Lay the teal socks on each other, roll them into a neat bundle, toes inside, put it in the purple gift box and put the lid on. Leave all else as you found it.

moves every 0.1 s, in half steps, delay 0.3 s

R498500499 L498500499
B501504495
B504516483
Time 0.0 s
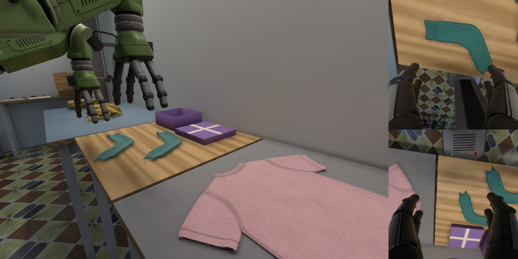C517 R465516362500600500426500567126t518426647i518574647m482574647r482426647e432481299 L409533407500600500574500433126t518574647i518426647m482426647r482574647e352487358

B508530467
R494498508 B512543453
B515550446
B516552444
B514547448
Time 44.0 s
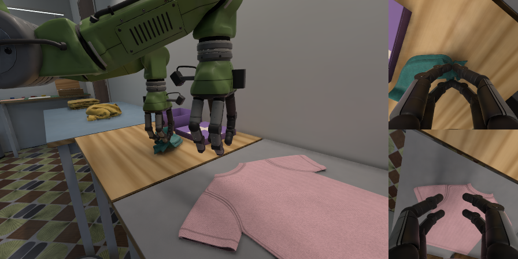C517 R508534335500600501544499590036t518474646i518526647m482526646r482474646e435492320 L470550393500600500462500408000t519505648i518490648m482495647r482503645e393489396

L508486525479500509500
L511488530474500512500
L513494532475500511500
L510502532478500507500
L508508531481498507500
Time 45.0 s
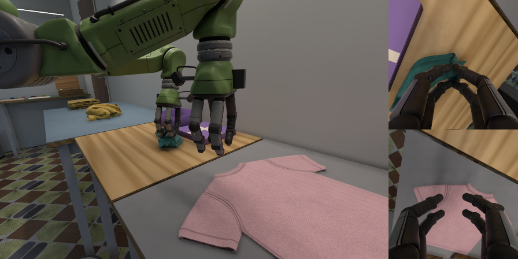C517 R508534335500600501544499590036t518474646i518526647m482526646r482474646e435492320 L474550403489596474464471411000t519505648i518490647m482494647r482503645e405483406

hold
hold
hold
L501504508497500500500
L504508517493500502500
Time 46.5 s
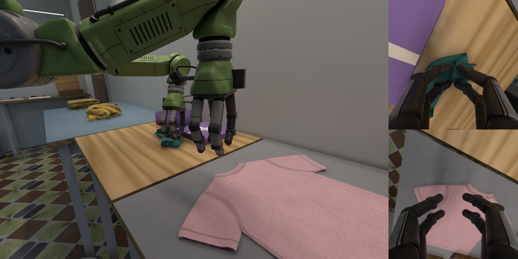C517 R508534335500600501544499590036t518474646i518526647m482526646r482474646e435492320 L477554410489595472463470412017t518518646i518484646m482485646r482514645e410481410

L497482503516500493500i500498500r500505500
L497468500521500491500m500496500
L493462489525500489500
L485462471527500489500
L476466448525500492500
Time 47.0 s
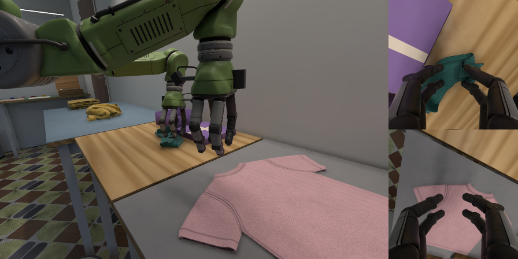C517 R508534335500600501544500590036t518474646i518526647m482526646r482474646e435492320 L478552412494599484462483409038t518527647i518473647m482474647r482526647e406483408

L469472434519500493500
L478484452511500496500
hold
hold
L499500502500500500500
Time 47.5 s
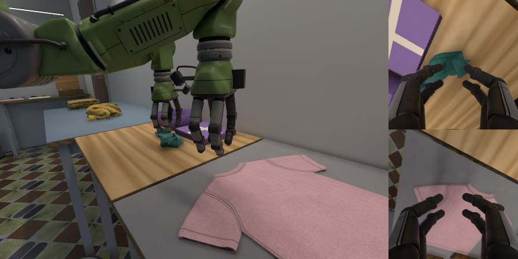C517 R508534335500600501544500590036t518474646i518526647m482526646r482474646e435492320 L474543403503600506462507408040t518528647i518472647m482472647r482528646e395486398

hold
L497498500
hold
hold
L498520496505492497500t500505500i500494500m500495500r500506500
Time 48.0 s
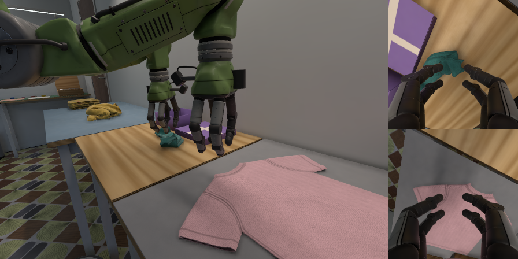C517 R508534335500600500544500590036t518474646i518526647m482526646r482474646e435492320 L474542401504600508462509408040t518528647i518472647m482472647r482528646e394486397

L501538490511486496500
L499544489512486495500
L499542492510490495500t500502500r500502500
L497542497505494497500
L498534499t500497500i500503500m500503500r500497500
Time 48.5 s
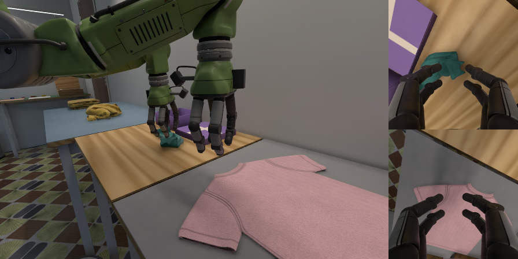C517 R508534335500600501544500590036t518474646i518526647m482526646r482474646e435492320 L474547400504599512467513407047t518531647i518469647m482469647r482531646e394488396

L499520502501498498500t500495500i500505500m500505500r500495500
L499508504504500498500t500495500
L498502506504500498500t500495500i500505500m500505500r500495500
L498500506504500498500t500495500i500505500m500505500r500495500
L499498507t500495500i500505500m500505500r500495500
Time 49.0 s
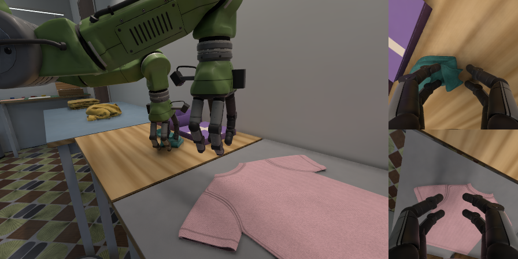C517 R508534335500600501544499590036t518474646i518526647m482526646r482474646e435492320 L474556399505598518472518406046t518531647i518469647m482469647r482531646e394491395

L499500507503500500500t500495500i500505500m500505500r500495500
L499500507504500498500t500495500i500505500m500505500r500495500
L499500504504500498500t500495500i500505500m500505500r500495500
L499498504504500498500t500495500i500505500m500505500r500495500
L499498504t500495500i500505500m500505500r500495500
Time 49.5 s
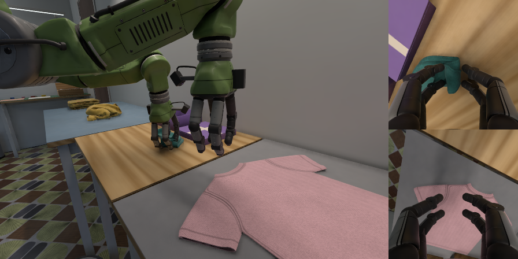C517 R508534335500600501544499590036t518474646i518526647m482526646r482474646e435492320 L475557401506598521473522406031t518523647i518476647m482476647r482524646e394492394

L499500507503500500500t500495500i500505500m500505500r500495500
L499500507504500498500t500495500i500505500m500505500r500495500
L500500506t500494500i500505500m500505500r500495500
L500496506501498498500t500494500i500505500m500505500r500495500
L498478509492488501500t500494500i500505500m500505500r500495500
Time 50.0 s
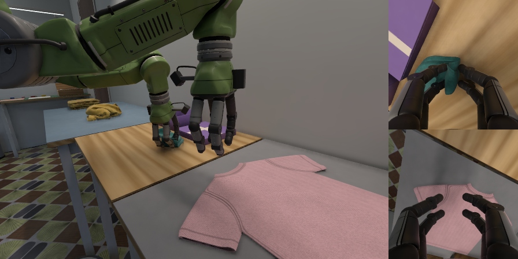C517 R508534335500600501544499590036t518474646i518526647m482526646r482474646e435492320 L475557402507597524473525407017t518515647i518482647m482483647r482517646e394492394

L497460513482478503500t500494500i500506500m500506500r500495500
L497454516478472505500t500493499i500506500m500506500r500495500
L497458519476472503500t500492499i500507499m500506500r500494500
L496464523475472502500t500496498i500504498m500507499r500493499
L494472526475470502500i500504498m500509499r500492499
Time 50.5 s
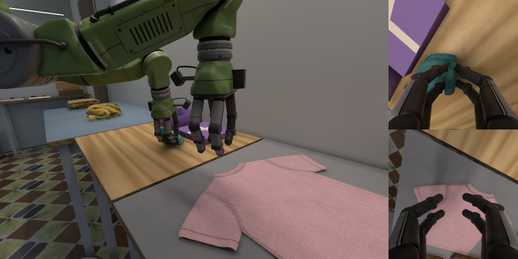C517 R508534335500600501544499590036t518474646i518526647m482526646r482474646e435492320 L475553404505598520480521404006t518509648i518487648m482489647r482511647e395490396

L492480528476470501500m500505498r500493498
L493488530476472498500t500482492i500523490m500522488r500477488
L491496532476472498500t500470483i500539476m500538473r500460473
L488504532476472498500t500462473i500549461m500548458r500450458
L491510532477472493500i500548462m500548459r500451459
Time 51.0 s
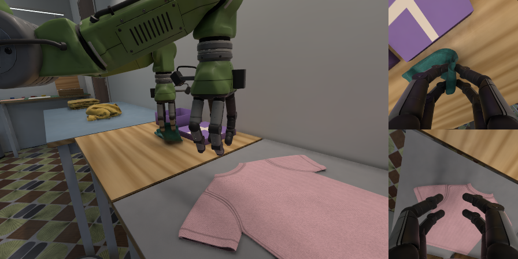C517 R508534335500600501544499590036t518474646i518526647m482526646r482474646e435492320 L474545410501600498507498400006t518508648i518487648m482492649r482511649e397487402

L490518531478470492500t501463473i500548463m500547460
L491522529480470493500
L490528528482470493500i500547464
L491536526488466495500
L490538521494466498500t502463474i500546465m500546462r500452461
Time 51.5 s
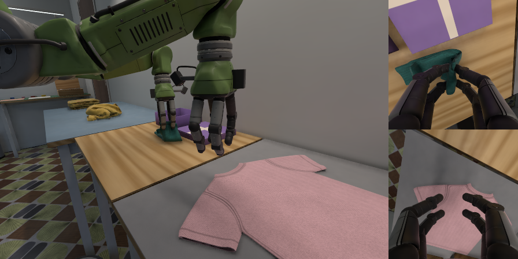C517 R508534335500600501544499590036t518474646i518526647m482526646r482474646e435492320 L473546417508597478532476408002t517507648i518489646m482493647r482510648e393490409

L493524515501480498500t502474483i500536477m500535475r500463474
L492508509506492502500t502498495i500510494m500508493r500490492
L494498508509498505500t502515499i500489500m500486499r500511498
L494498508510500506500t502517499i500485501m500482500r500515499
L494498508510500506500t501516500i500482502m500481501r500517500
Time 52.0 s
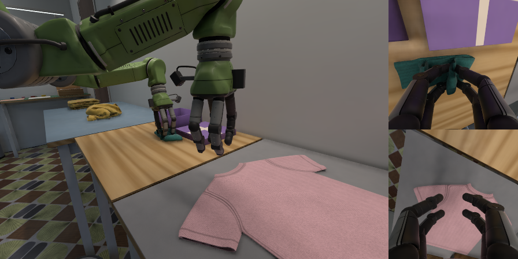C517 R508534335500600501544499590036t518474646i518526647m482526646r482474646e435492320 L471554423518594472553467422002t517507648i518489646m482493647r482510648e388496411

L494496508509500505500t500507500i500491501m500490501r500509501
L492494506509500505500t500501500i500498500m500498500r500502500
L493492505510500506500i500503500m500503500r500498500
L495482503513500509500t500491497i500515496m500514496r500487496
L497472503517502511500t500488496i500519494m500518494r500482494
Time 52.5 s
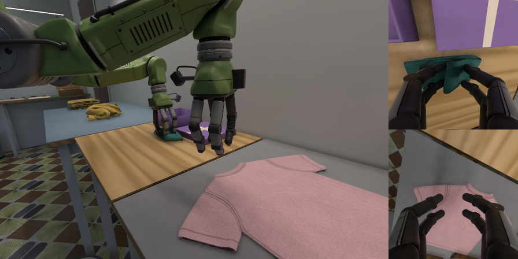C517 R508534335500600501544500590036t518474646i518526647m482526646r482474646e435492320 L470554426514597481555476420036t519526646i518475647m482475647r482525646e389495411

L501462496520504514500t500493498i500511496m500511496r500489497
L506458490520508514500t500504501i500494501m500494501r500505501
L513464482517516511500t500512503i500482504m500483504r500516504
L519476474512524508500i500483504m500484504r500516504
L524484468510530503500
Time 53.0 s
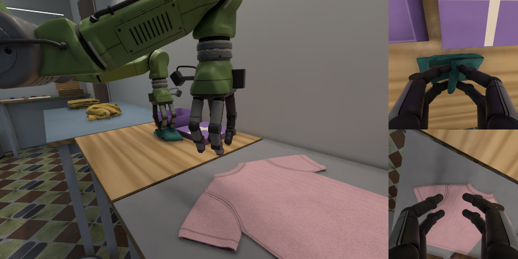C517 R508534335500600500544500590036t518474646i518526647m482526646r482474646e435492320 L469549427505600494556492417009t519516643i518490642m482490642r482511642e392492409

L527488465509532502500
L528488464507534504500
L524490465506532502500
L514492478504520501500
L504496493
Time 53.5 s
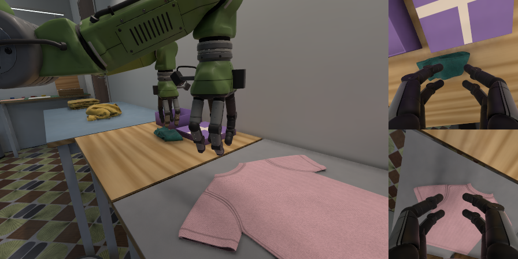C517 R508534335500600500544500590036t518474646i518526647m482526646r482474646e435492320 L475543420499600505536505407039t519527646i518473646m482473646r482527647e399486405

hold
hold
hold
hold
hold
